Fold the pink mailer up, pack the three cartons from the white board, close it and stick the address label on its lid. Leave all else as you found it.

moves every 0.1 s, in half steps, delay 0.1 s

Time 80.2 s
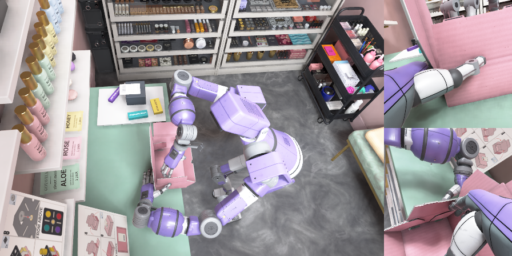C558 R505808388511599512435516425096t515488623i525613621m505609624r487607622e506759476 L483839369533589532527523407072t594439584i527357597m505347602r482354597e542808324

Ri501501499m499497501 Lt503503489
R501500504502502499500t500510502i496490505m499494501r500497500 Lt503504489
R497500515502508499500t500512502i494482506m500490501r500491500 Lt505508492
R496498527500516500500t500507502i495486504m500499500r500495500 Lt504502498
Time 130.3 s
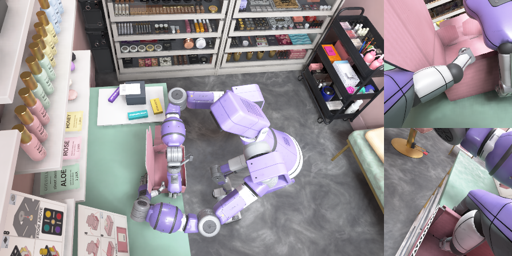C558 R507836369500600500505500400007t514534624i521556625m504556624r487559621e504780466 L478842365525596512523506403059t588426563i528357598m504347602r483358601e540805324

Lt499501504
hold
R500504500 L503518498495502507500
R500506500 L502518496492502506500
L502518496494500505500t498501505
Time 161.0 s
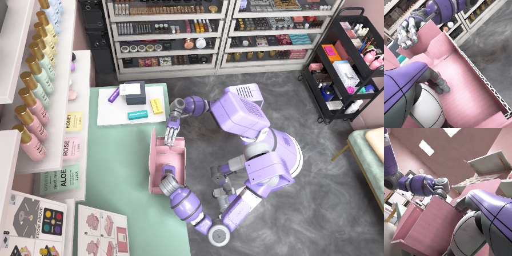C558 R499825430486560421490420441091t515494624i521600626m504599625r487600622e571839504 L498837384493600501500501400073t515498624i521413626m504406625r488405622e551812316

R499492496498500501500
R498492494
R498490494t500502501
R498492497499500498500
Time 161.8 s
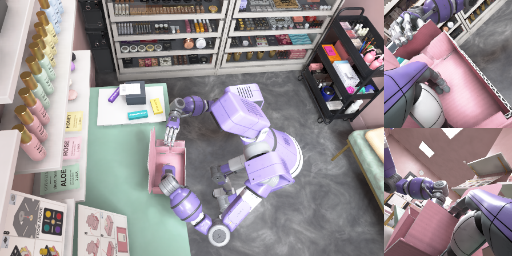C558 R499822428487559420491419442090t515494625i521600626m504599625r487600622e569839504 L498837384493600501500501400073t515498624i521413626m504406625r488405622e551812316

R495494494500496500500
R493494495t499502500
hold
hold
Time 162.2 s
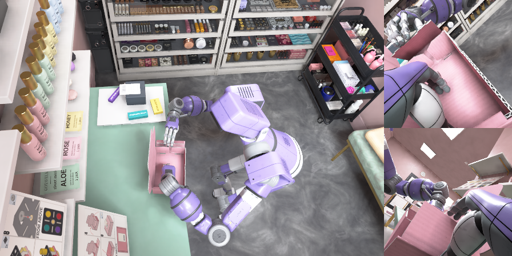C558 R498820427488559420492419441090t515494625i521600626m504599625r487600622e566839504 L498837384493600501500501400073t515498624i521413626m504406625r488405622e551812316

Rt499502500
R499500498
R498500497500498500500
R489492483500492500500t500501500
R481484469500484500500
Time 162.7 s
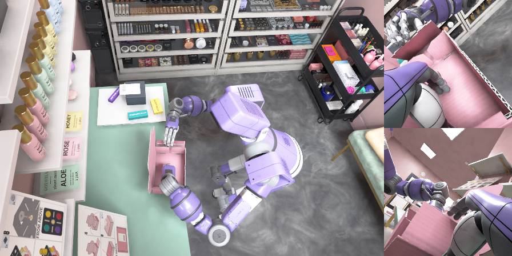C558 R498820427489559420492419441090t515494624i521600626m504599625r487600622e566839503 L498837384493600501500501400073t515498624i520413626m504406625r488405622e551812316

R479488463503482500500
R481494467507484499500
R488498479
R494500492500498500500t498504501
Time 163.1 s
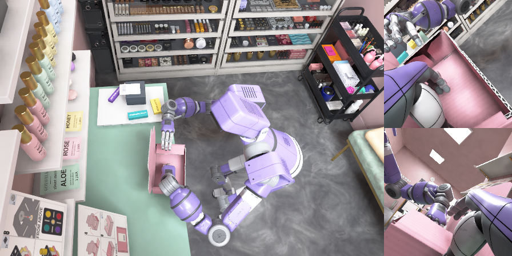C558 R495818420499561421499421439092t516493624i521600626m504599625r487600622e553837500 L498837384493600501500501400073t515498624i520413626m504406625r488405622e551812316

hold
hold
Rt497504501
Rt498503501i500498500m500497500r500497500
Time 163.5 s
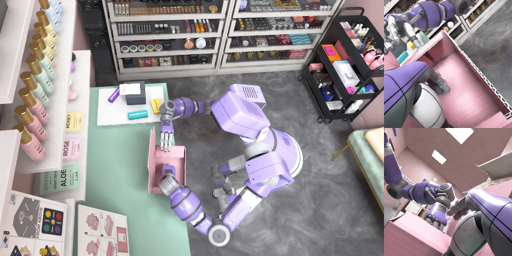C558 R494817419500562421500421438091t516493624i521600626m504599625r487600622e552837499 L498837384493600501500501400074t515498624i520413626m504406625r488405622e551812316

R498502501t499502500i500493500m500492500r500492500
R497504502t499500500i500489500m500488500r500488500
R498506504i500490500m500488500r500488500
R498506504i500490500m500488500r500488500
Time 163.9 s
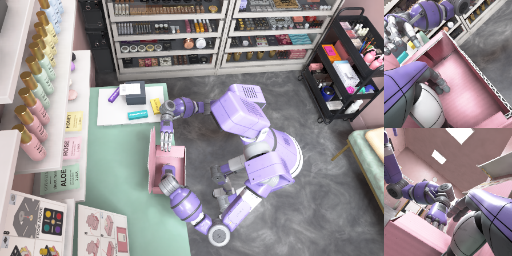C558 R494818419500562421500421438084t516493624i521592626m504592625r487592622e552837499 L498837384493600501500501400074t515498624i520413626m504406625r488405622e551812316

R497506502i500490500m500488500r500488500
R497506502i500490500m500495500r500495500
R498506501i500496500m500495500r500495500
R500506503m500499500r500497500
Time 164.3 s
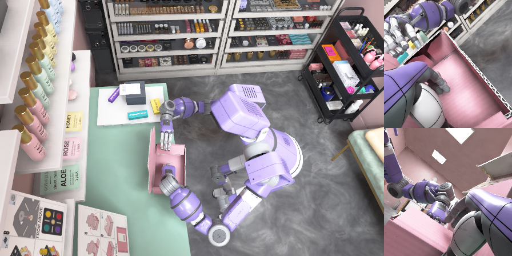C558 R494819420499562421500421438072t515492624i521580626m504578625r487578622e553837499 L498837384493600501500501400074t515498624i521413626m504406625r488405622e551812316

R500506503t500510502i500497499m500497499r500495500
R497506502
R497506502i500496500r500497500
R498506501t500507501i500498500m500499500r500498500
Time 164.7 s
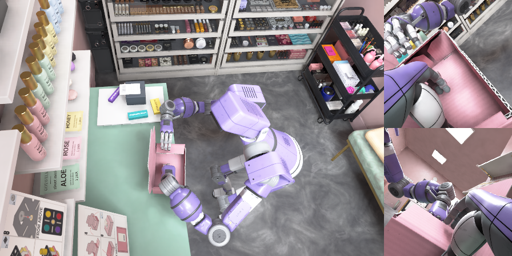C558 R494820421499562421500421438065t515496625i521576625m504576625r487574622e553837500 L498837384493600501500501400074t515498624i520413626m504406625r488405622e551812316

R498506501502498499500
R498506501i500499499m500498500r500499500
R497506502503500500500t500504500i500499500r500499500
R498506501r500499500
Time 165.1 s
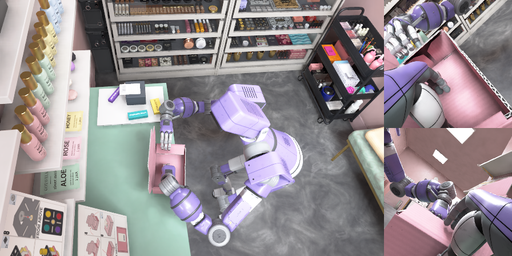C558 R494821422500562422500422438058t515501626i521574625m504574625r487572622e553837500 L498837384493600501500501400074t515498624i521413626m504406625r488405622e551812316

R498506501503500500500r500499500
R498506501507500499500t500503500i500498500m500499500r500498500
R498506497520500499500m500498500
R498504491531500501500
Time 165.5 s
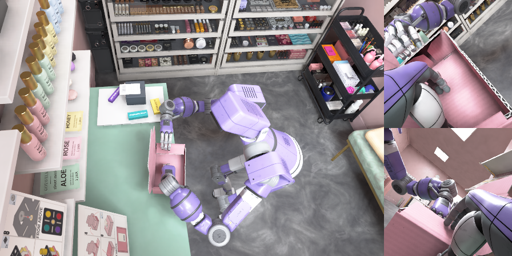C558 R494822422500565424500424435055t515503626i521573625m504573625r488571622e553836501 L498837384493600501500501400074t515498624i521413626m504406625r488405622e551812316

R498504488534500501500t500502500i500498500m500498500r500498500e464460526
R498504488536500500500t500503500
R498504491536500500500
R498506491536500500500m500499501
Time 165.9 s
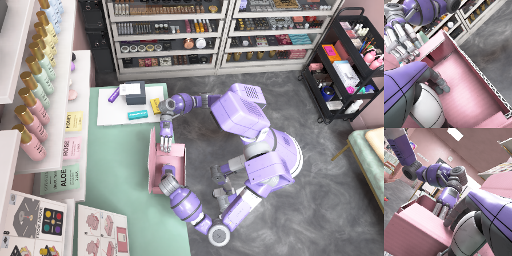C558 R494823421500582443500443418051t515505625i521570625m504571624r488568622e546828506 L498837384493600501500501400074t515498624i521413626m504406625r488405622e551812316

R500512490536500500500
R498516488538500500500t500503500m500502501r500508500
R500520490540500499500t500504500m500502501
R498524491540500499500t500505500i500499500m500501501
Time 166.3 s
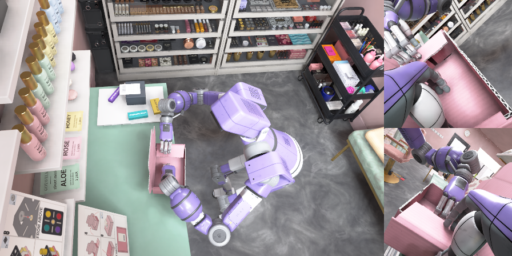C558 R494823420499594466500466406048t515507625i521570625m504571624r488569622e536820506 L498837384493600501500501400074t515498624i520413626m504406625r488405622e551812316

R498532494536500500500t500506500i500495499
R497544500530500499500t500506500m500496500
R497500502494500499500t501509498i500493499m500496500 L496502501500500500500
Rt500502499i500489500m500489501r500485500 L496502501
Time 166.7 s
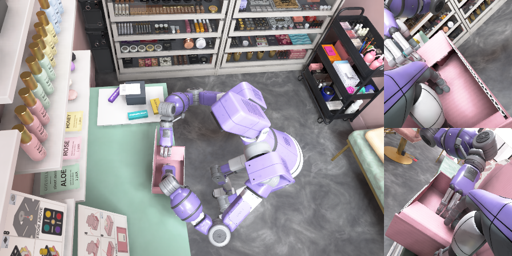C558 R494825418498599487500487401045t515514625i521573625m504574624r488576622e528816501 L498837384493600501501501400073t514498624i520412626m504406625r488405622e551812316

Rt500501499i500490500m500488500r500483500
R502500499i500491500r500485500 Li500499500
hold
Ri500497499 Lt500502500i500499500m500499500
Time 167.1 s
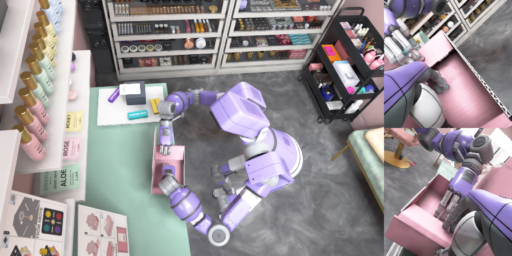C558 R494824419499598481500481402036t515513624i521563625m504565626r487560622e530817503 L497837384493600501500501400077t515499624i521407626m504406625r488405622e551812316

Rr500498499
R500504500 Lt500503500
R500528500516500498500 L502506499500500497500
R502562499536500497500 L504514499499500496500
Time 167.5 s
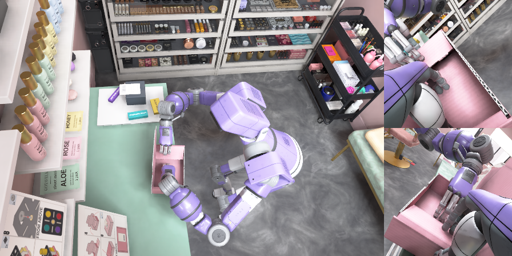C558 R494824419499598481500481402034t515513624i521561625m504563625r487558621e530817503 L497837384493600501500501400080t515501624i521406626m504406625r488405622e551812316

R502560499533500497500t500499500i500506501m500503501r500504501 L504518499498500497500t501501500
R500526500516500500500t500503500i500516501m500514501r499517500 Li500500499
Ri500514501r500518500 Lt502501500m501500500
Rr501515499 Lt503501500
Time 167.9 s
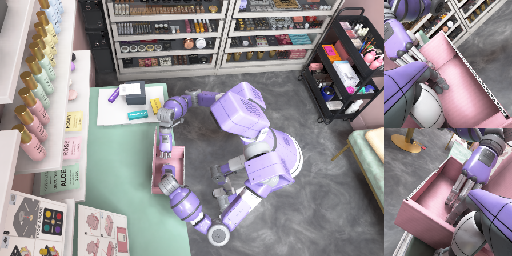C558 R494833419500600500500500400036t515515624i521567625m504566625r487564622e527816499 L498837384494600501501501400080t513501624i520406625m503406625r488405622e551812316

Rm500504500
Rr500501500 L499500498500500500500i501499501
Lt504500500
Rr500498501 Lt501500500
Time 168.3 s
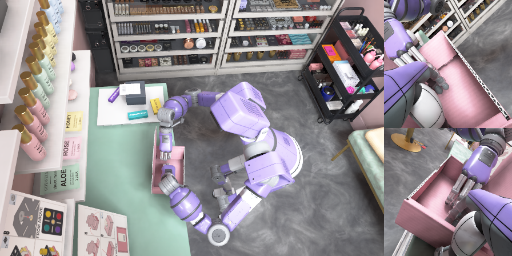C558 R494833419500600500500500400042t516518624i521575626m504576626r488578621e527816499 L498837384494600500501500400081t515502624i521405625m504405625r488405622e551812316

Rm500499500 Lt499499500i500501500
Rr500499500
L500502500
Ri501499500 L501508502499500498500
L504516502i500501500
R500502500 L504518502
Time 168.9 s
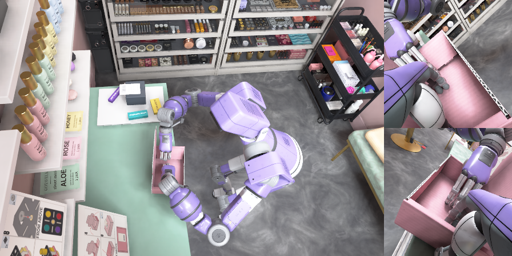C558 R494833419500600500500500400042t515518624i521576626m504576626r487576622e527816499 L498837384494600501501501400081t515502624i521406625m504406625r488405622e551812316

Lt500498500
Ri499500500
Lt501497500
Rt500502500i499499500m500497500r500498500 Lt501496501
R498500501500498500500t500505500i500499500m500494500r500495500
R498502504500496500500m500499500 Lm500499501
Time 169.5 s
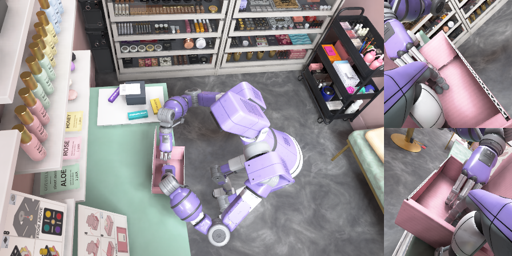C558 R494833419500600500500500400042t515519624i521575626m504575626r487575622e527816499 L498837385494600501501501400081t514503624i521406625m504406625r488405622e551812316

R495502507500496500500t499504500r500495500 Lt501495501
R495502507500496500500t499504500r500495500
R495500507500496500500t500504500r500499500 Lt501495501
R495500507500496500500t500504500r500501500 Lt501494501
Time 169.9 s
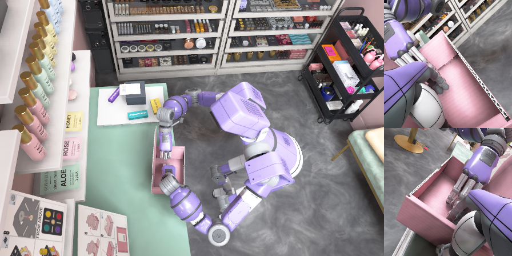C558 R494833420500600500503500400036t515524624i521575626m504574626r487570622e527816500 L498837385494600501501501400081t514502624i520406625m504406625r488405622e551812316

R497502505500496500500t500504500 Li501499501m500498501
R497504505502496499500t500504500 L502518499498502497500t502494501
R498506507502496499500t500504500 Lt502494501i502499500
R499506506500496500500t500504500 L501518502
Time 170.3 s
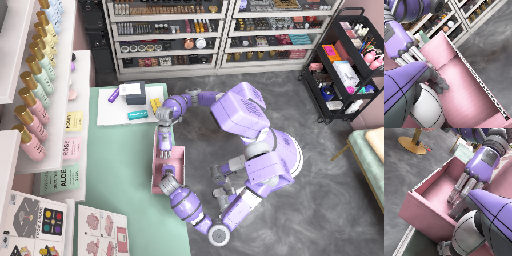C558 R493834422500600500506500400031t515529624i521575626m504575626r487572622e527816500 L498837384494600501501501400081t515501624i520406626m504405625r488405622e551812316

R498506504
R498506504500496500500t500503500
Rt500503500 Lt502494501i500501500
Rt500503500 Lt502494500
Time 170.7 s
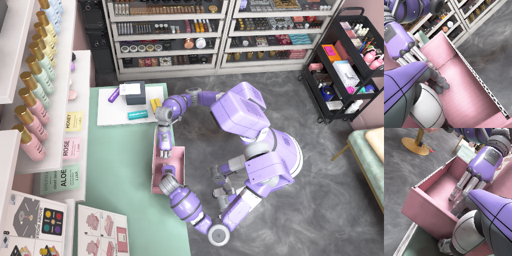C558 R493835423500600500509500400027t515533624i521575626m504575626r487572622e528816500 L498837384494600501501501400081t515502625i522405625m504406625r488405622e551812316

Rt500503500 Lt502493500
Rt500503500
Rt500499500
R498504501t501511496i500491499m500495499r500498499
Rt503525489i500483496m500491497r500496499 Lt501495501i499501500
Rt504534482i499477494m500488496r500494499 Li499502500m501499500
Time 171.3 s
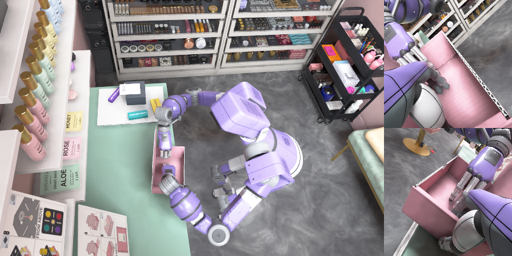C558 R493835423500600500510500400023t516537624i521575626m504574625r487571621e528816500 L498837385494600501501501400079t516499624i522405625m504406625r488405622e551812316

hold
Lt500496501
Rm501490497r501494499
Rt504531484 Lt500496501m501499501
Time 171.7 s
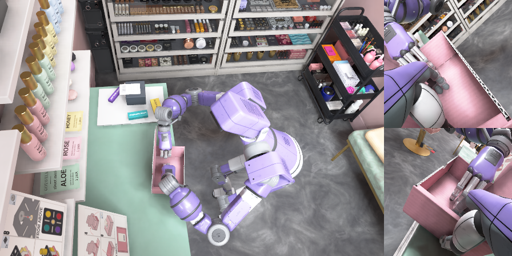C558 R493835423500600500510500400018t515539623i520572625m503571624r487569621e528816500 L498837385494600500500500400079t515500625i521406625m504406625r488405622e551812316

hold
Lt500497501
Lt500497500
hold
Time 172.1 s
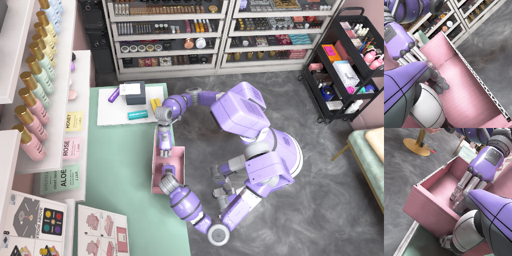C558 R493835423500600500510500400016t515539623i520571625m504570624r488568621e528816500 L498837385494600500501500400079t515500625i521406625m504406625r488405622e551812316

hold
Lt500497500
hold
hold
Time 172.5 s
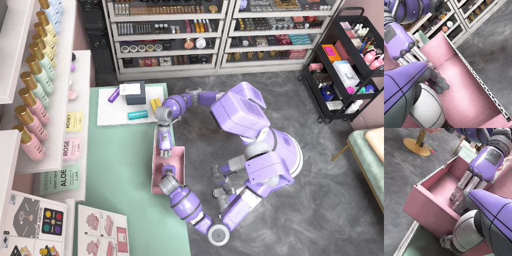C558 R493835423500600500510500400016t515539623i520570625m504570624r488567621e528816500 L498837385494600500501500400079t515500624i521406625m504406625r488405622e551812316

Lt500498500i500500501
hold
hold
R499500498494500499500 Lt499498501
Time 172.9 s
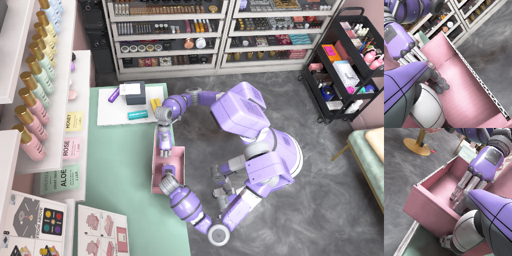C558 R493835423500600500510500400015t515540623i520570625m504569624r488567621e528816500 L498837385494600501501501400079t515500624i521406626m504406625r488405622e551812316

R498500501489500499500
R498500501487502500500i500484495m500494499r500498500
R499498498487502500500 Li500500499
R499496498487500500500 Lt499499500i500499499m500498500
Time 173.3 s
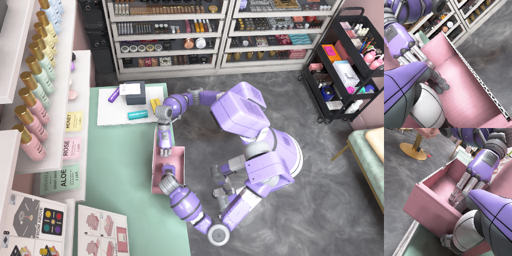C558 R493835424500600493509493401012t515541622i521569625m504568624r488567621e530817502 L498837385494600501501501400079t515500625i521407626m504406626r488405622e551812316

R499496498487500500500t504527485m500495498r500500499
R498496497487500500500
R499494496489500499500t504528485i500482494m500492497r500494498
Rt504527486r500495499
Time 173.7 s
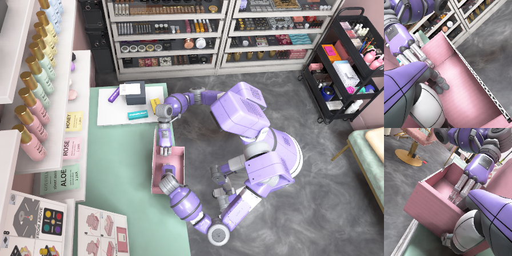C558 R493835424500599485509485402009t515544621i521568624m504568624r488567621e533818504 L498837385494600500501500400080t515501625i521407625m504406625r488405622e551812316

Ri499483495 Lt499498500
Rt505525487m500496499r500497500 Lt500497500i500499500
hold
Rt505526486i500485495m500495499r500496499 Lt500496500m500497501
Rt505527486r501495499
Ri500484494
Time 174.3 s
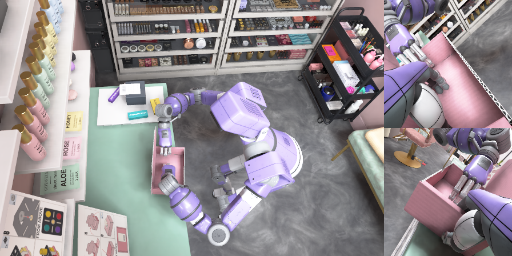C558 R493835424501599484509484402004t515545622i521564624m504564624r487563621e534819505 L498837385494600501500501400081t514502624i521406625m504406625r488405622e551812316

R499494496506500501500m501495498 L502512499
R499496496516500500500t505528485 L502506496t501495501
R499498496521500501500r500495498 L502500496i501499501
R498498497520500502500 L500494497
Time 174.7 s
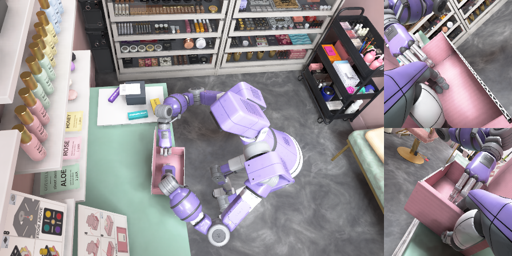C558 R493835424500600492509492401003t516546622i522565624m504564624r488563621e532818504 L498837384495600501500501400080t515499624i521405625m504404625r488405622e551812316

R488500497513496500500 L497474500499498498500t500501500i500501500
R476502499507494499500 L494454502499494498500t500503500m500501500
R460500498503490500500 L491446515494490499500m500502500
R450500499500488500500 L491446527490488497500
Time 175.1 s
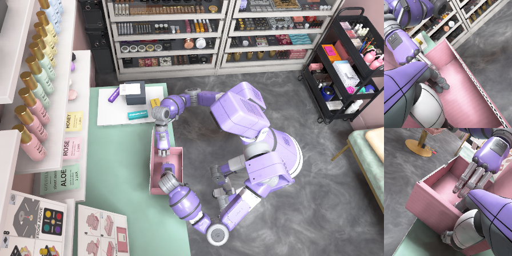C558 R490835423500600500513500401003t516546622i522565624m505564624r488562620e527815500 L497830384496600499503499400080t515499625i521406625m504404626r488405622e549810316

R448500498500488500500 L490448536489486493500
R449500497500488500500 L489450534489486493500m500501499
R448502496500488500500 L489448534489486493500
R452502497501488502500 L490450536488488494500
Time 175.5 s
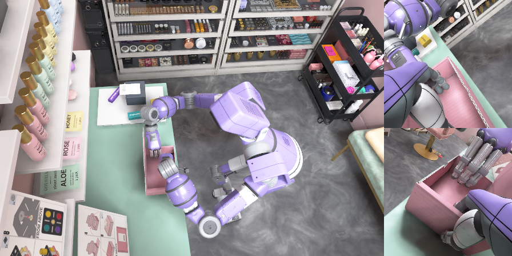C558 R478835423501600500523500403003t516546622i522565624m505564624r488562620e521813492 L495818391500600490514491401080t515500625i521406625m504406625r488405622e540803322

R468500498 L490466554488492497500
R487500500500498500500 L486484572488496497500
L486492582488500497500
L487494577489500499500e463460566
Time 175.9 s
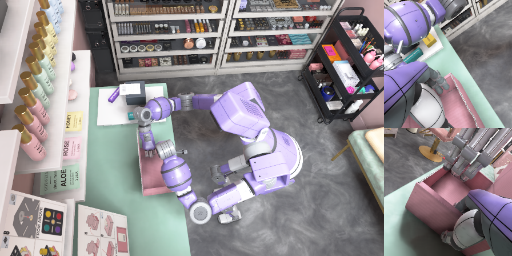C558 R472835423501600500528500404003t516546622i522565624m505564624r488562620e517810487 L493812404504598481518480404080t515500625i521406625m504406625r488405622e530795334

L493496546492500499500e479468537
L498498517e493486513
hold
hold
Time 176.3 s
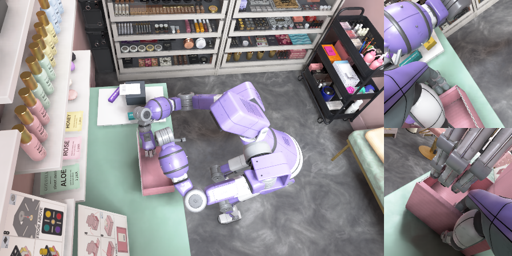C558 R473835423500600500528500404003t516546622i522565624m505564624r488562620e517810487 L492811413505597475518475405080t515500625i521406625m504406625r488405622e525789344

hold
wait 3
R501500502t504526485i498483494
hold
hold
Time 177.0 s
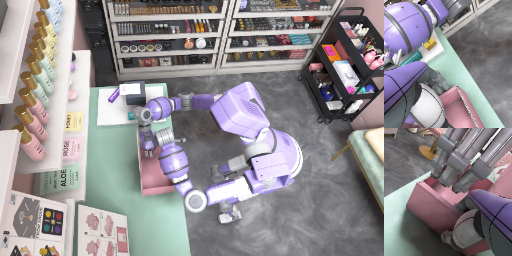C558 R473835423500600500527500404003t516546622i521565624m505564624r488562620e517810488 L492811412505597476518475405080t515500625i521406625m504406625r488405622e525789343

Ri499482494m500494498
Rt503520490i499486495m500496498r500497499 L499508498500502500500
Rt502512495i500490497m500498500r500498499 L500522497500504500500
Rt501508497i500493498m500499500 L500530497500504500500
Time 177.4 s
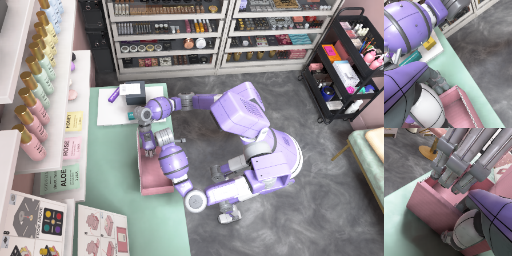C558 R473835423500600500527500404004t516546622i521565624m504564624r488562620e517810488 L492813412505597476517475405080t515500625i521406625m504406625r488405622e525789343

R499502498t501505499i500495499m500501501r500499500 L500528497
R500504500t501504499i500496499 L500522500500502500500
R500506500t500503499i500497499m500502500r501500500 L500516500
Rt500502499i500498500m500501500 L500516500
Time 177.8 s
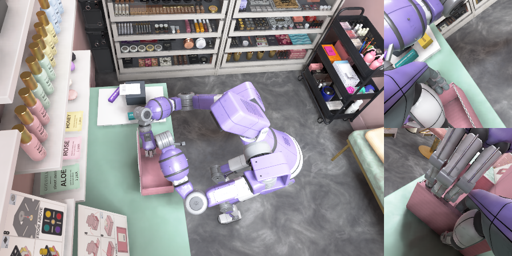C558 R473835423500600500527500404006t516544623i521566625m504565625r487562621e517810488 L492817412504597477515477404078t515500625i521407625m504407625r488405622e526792342

Rt500501499 Li500498500m500498501
Ri500499500r499501500
hold
Rr499502501 Li500496500m500497500
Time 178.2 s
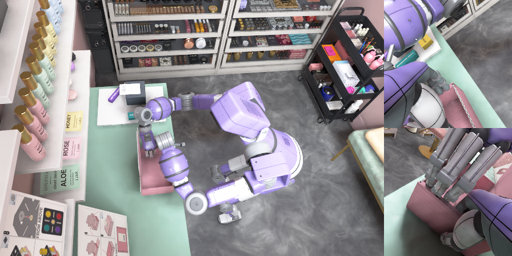C558 R473835423500600500527500404008t516543623i521566625m504566625r488562620e517810488 L492817412504597478515478404078t515500625i521408625m504407625r488405622e526793342

Rt500501500 Lm500496500
Ri500499500
Rt500501500 Li501496500
Rt500501500i500501500r500499499 Li501496500
